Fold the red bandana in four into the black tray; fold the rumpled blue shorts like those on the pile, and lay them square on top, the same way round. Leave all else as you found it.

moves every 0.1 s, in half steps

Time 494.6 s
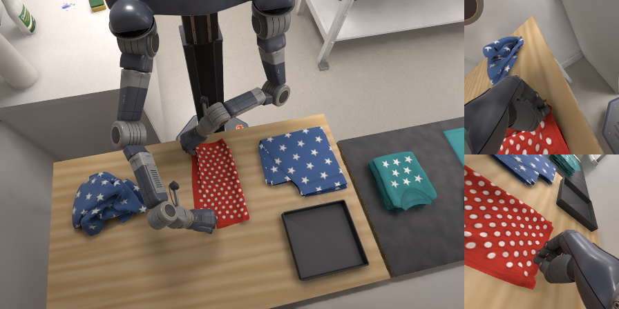C567 R481755298500600500600500509000t516556618i523556626m505547622r487549622l473551609e418704359 L464755373500600501595500531000t512453621i521453624m501448626r487453621l472451610e548729422

Rr500502500l500502500
R501498503 L501500503i498519490
hold
Rt503514490i497482492m500497499
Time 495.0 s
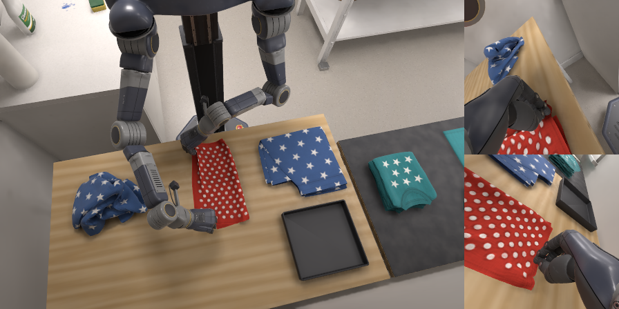C567 R481755298500600500600500509000t516556618i523556626m505547622r487551622l473553609e418703359 L464755373500600501595500530000t511452621i521455624m501448626r487453621l472451610e548729421

R501498503t501507494i498487495m499502501r500503500l499503500 Li497519489m504515492
R500496504t499487502i498501499m499513503r500508500l497512501
R500494504t498467506i498515502m499519504r500519500l499520500 Lt508470481
R500494504t498465506i500517502m499523503l501514500
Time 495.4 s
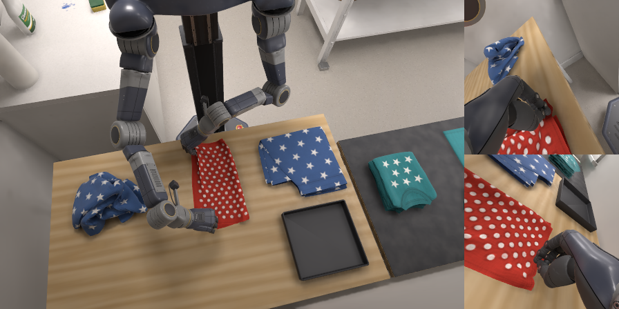C567 R481754298500600500600500509001t515543620i523560625m504559625r487560622l470565610e417704359 L464755373500600501595500530000t513452621i521456624m505447627r487453621l472451610e548729421

R500496504i499515501m500515501r500510500l501510499
R499500506t500490501r500507500l501506500
R499504506l501504500
R500504504 Lt507470482
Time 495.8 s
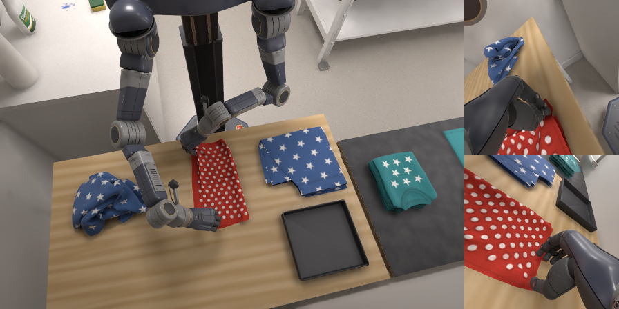C567 R480754299500600500600500509040t514519623i522574627m504573626r487574622l472576610e417704359 L464755373500600501595500530000t513452621i521456624m505447627r487453621l472451610e548729421

R499504502t501501501
R501504503i499499499
R501504503
R501504503 Lt507470481
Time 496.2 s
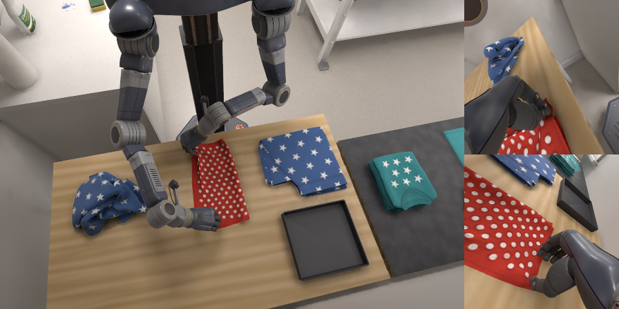C567 R480755299500600500600500509039t515520624i521574626m504573626r487574622l473576610e417704360 L464755373500600501595500530000t513451621i521455624m505447627r487453621l472451610e548729421

hold
hold
hold
R501504503
R499508502
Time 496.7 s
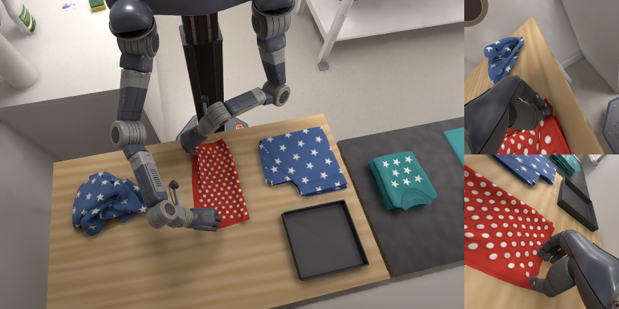C567 R480756299500600500600500509039t515520624i521574626m504573626r487574622l473576610e417705360 L464755373500600501595500530000t513451621i521455624m505447627r487453621l472451610e548729421

R499510502
R501510503
R501510503
R501508503
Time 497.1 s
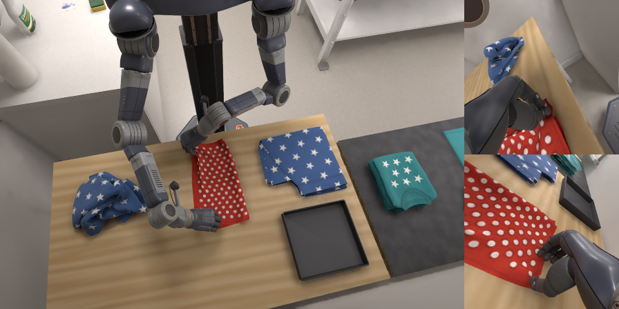C567 R480758299500600500600500509039t515520624i521574626m504573626r487574622l473576610e418705360 L464755373500600501595500530000t513451621i521455624m505447627r487453621l472451610e548729421

R501506503
R501506503
R499506502
R499504502
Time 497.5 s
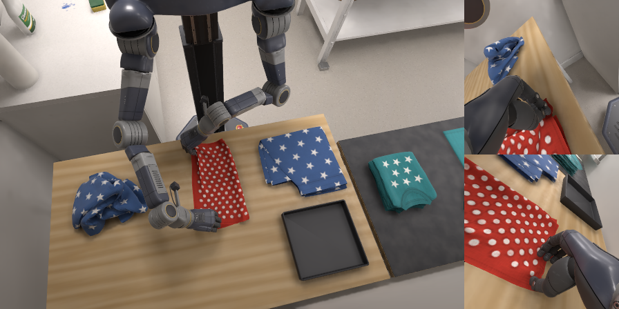C567 R480760299500600500600500509039t515520624i521574626m504573626r487574622l473576610e418706360 L464755373500600501595500530000t513451621i521455624m505447627r487453621l472451610e548729421

R501504503
R501506503
R501506503
R501508503m500501500
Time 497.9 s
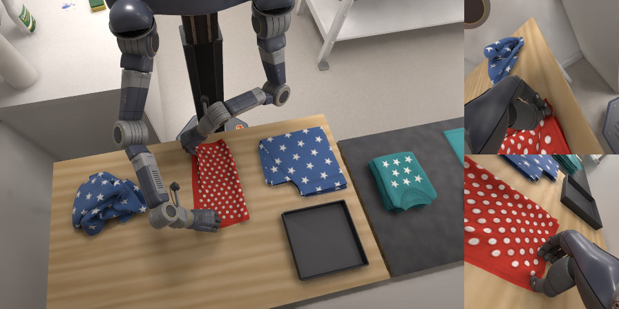C567 R480761299500600499600500509038t515520624i521573625m504573626r487574622l473576610e419706360 L464755374500600501595500530000t513451621i521455624m505447627r487453621l472451610e548729421

hold
R499508502
hold
Ri500502500
Rt500502500i500499500m500499500r500498500
Rt500505500i500496500m500495500r500494500l500497500
hold
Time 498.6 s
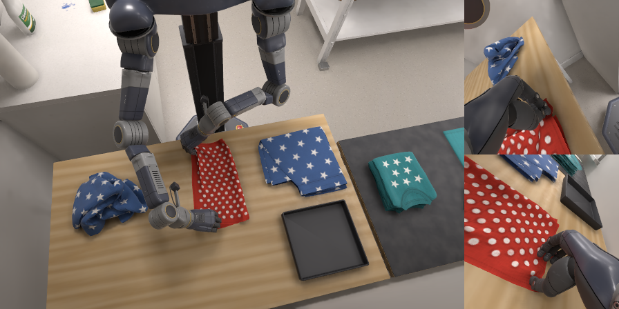C567 R480761299500600500600500509038t515520624i521573625m504572625r487573622l473576610e419706360 L464755374500600501595500530000t513451621i521455624m505447627r487453621l472451610e548729421

R498506503t500505500i500496500m500495500r500494500l500496500
R498506503t500504500i500496500m500495500r500494500l500496500
Rt500504500i500496500m500495500r500494500l500496500
Rt500504500i500496500m500495500r500494500l500495500
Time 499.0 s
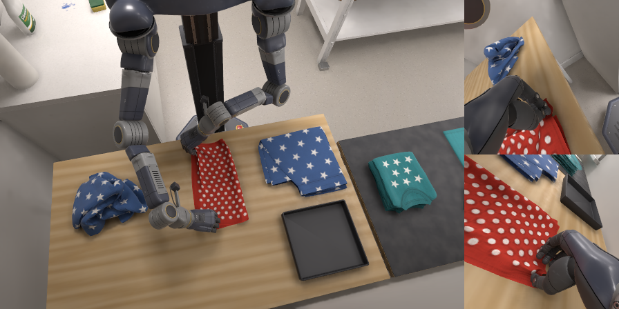C567 R480761299500600500600500509026t515525624i521568625m504565625r487564622l473570610e419706360 L464755373500600501595500530000t513451621i521455624m505447627r487453621l472451610e548729421

Rt500505500i500496500m500495500r500494500l500495500
Rt500505500i500496500m500495500r500494500l500495500
Rt500505500i500496500m500495500r500494500l500494500
Rt500505500i500496500m500495500r500494499l500494500
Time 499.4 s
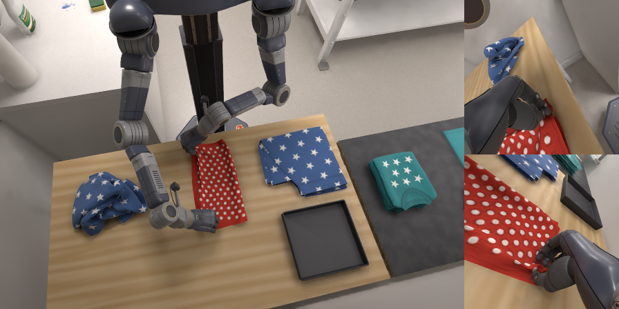C567 R480761299500600499600500509016t515530625i521563625m504559625r487556622l472563610e419706360 L464755373500600501595500530000t513451621i521455624m505447627r487453621l472451610e548729421

Rt500505500i500496500m500495500r500494499l500494500
Rt500506500i500496501m500495500r500494500l500494500
Rt500506500i500496501m500494500r500495500l500494500
Rt500507500i500495500m500494500r500496500l500494500
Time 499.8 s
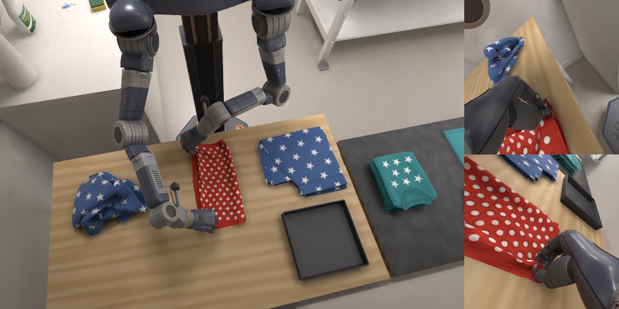C567 R480761299500600499600500509006t515535625i521559626m504553626r487550622l472556610e419706360 L464755374500600501595500530000t513451621i521455624m505447627r487453621l472451610e548729421

Rt500506500i500493500m500494500l500494499
Rt500508499i500493499
Rt500508499i500492498
R496506503t501515495i499491497m501494497
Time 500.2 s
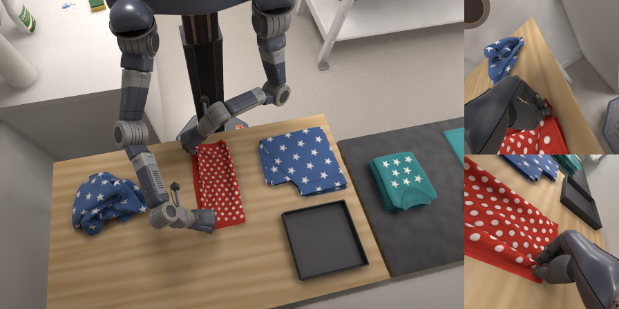C567 R481761299500600499600500509000t515538626i521553626m503550627r487547622l472549609e419706360 L464755374500600501595500530000t513451621i521455624m505447627r487453621l472451610e548729421

Rt503531486i498484493m501490494
Rt506544475i497477488m502486492
Rt506545474i499476488
R500506504
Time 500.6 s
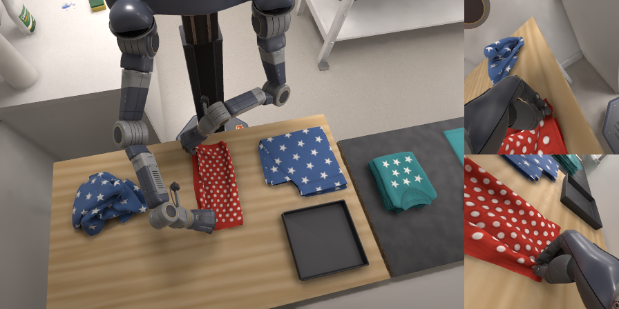C567 R480761298500600499600500509000t515540625i521551626m503549626r487547622l472549609e419706360 L464755373500600501595500530000t513451621i521455624m505447627r487453621l472451610e548729421

R500506504
hold
hold
R498508503
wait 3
R500506504
hold
hold
R500500504 L502496501
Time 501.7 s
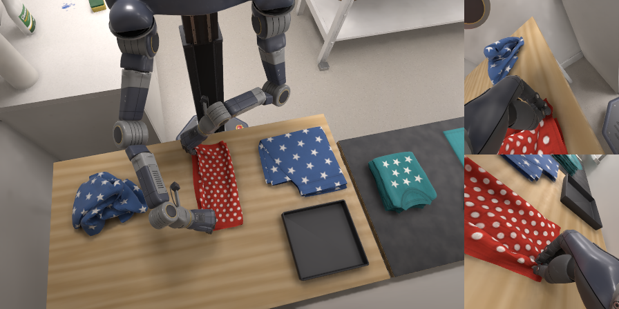C567 R480761299500600499600500509000t515540625i521551626m503549626r487547622l472549609e419706360 L464755373500600501595500530000t513451621i521455624m505447627r487453621l472451610e548729421

R503492504 L502492501
R505478503503500499500 L503488502
R508464502 L507484504
R514454503 L511478504
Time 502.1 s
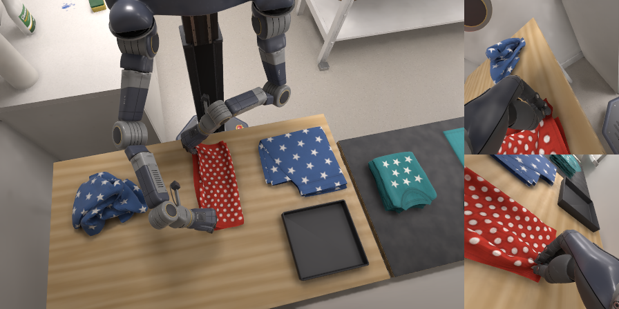C567 R482756299500600501600500509000t515541625i521552626m503549626r487547622l472549609e419705360 L465752373500600501595500530000t513451621i521455624m505447627r487453621l472451610e549729421

R519448504 L513474505
R522448506 L516470504
R525450505 L520466505
R529454505 L527464506498500499500
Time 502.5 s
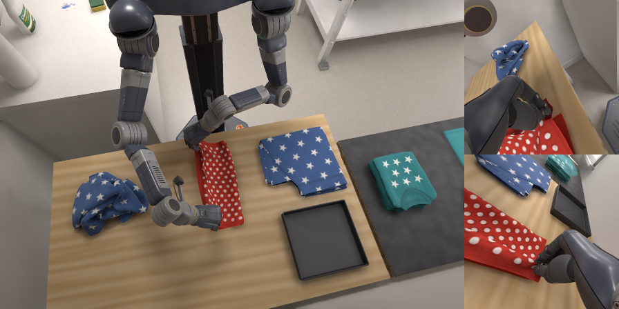C567 R487745299500600500600500509000t515541625i521552626m503549626r487547622l472549609e419702357 L469745374500600500595500531000t513451621i521455624m505447627r487453621l472451610e550728420

R534456505 L531462506
R536458506 L533460507
R537460507 L536462506
R540462506e517476482 L536466506
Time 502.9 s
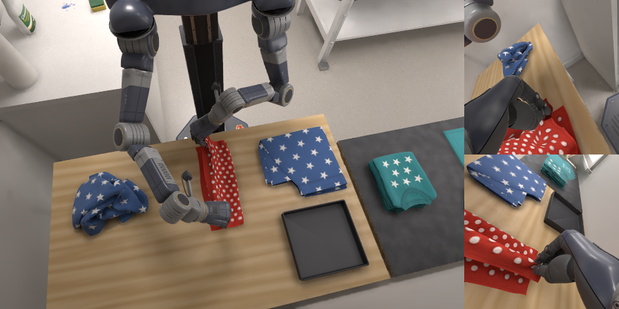C567 R493737300500600501600500509000t515541625i521552626m503549626r487547622l472549609e423699354 L475737375500600499595500531000t513451621i521455624m505447627r487453621l472451610e552728420

R542464507 L536468506
R542466507 L536470509
R542466510 L536472509
R542466510 L535472508
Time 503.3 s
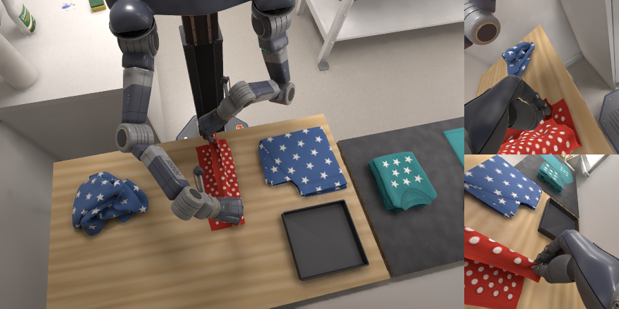C567 R503729301500600501600500509000t515541625i521552626m503549626r487547622l472549609e427694351 L483731376500600500595500531000t513451621i521455624m505447627r487453621l472451610e554728421

R545470509 L535474508
R548474509 L539478508
R549480511 L539484508
R550488512 L541490509e512500516
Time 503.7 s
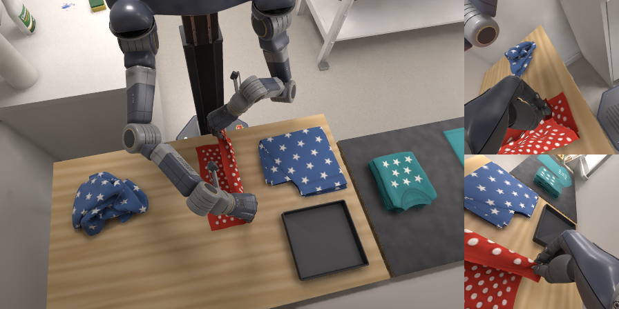C567 R514724303500600501600500509000t515541625i521552626m503549626r487547622l472549609e434691349 L493726378500600500595500531000t513451621i521455624m505447627r487453621l472451610e556728423

R551498511 L541496509
R550510510 L541502509
R547518510 L536506509
R538522510 L530508508
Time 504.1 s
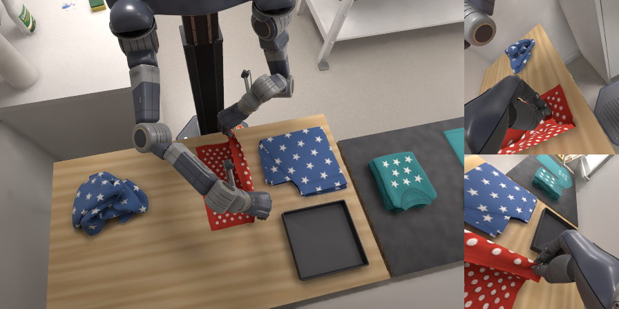C567 R525727305500600501600500509000t515541625i521552626m503549626r487547622l472549609e442689349 L501726379500600500595500531000t513451621i521455624m505447627r487453621l472451610e555729429

R530522508 L524508507
R519518506 L518508505
R511512504 L510506503
R505504503
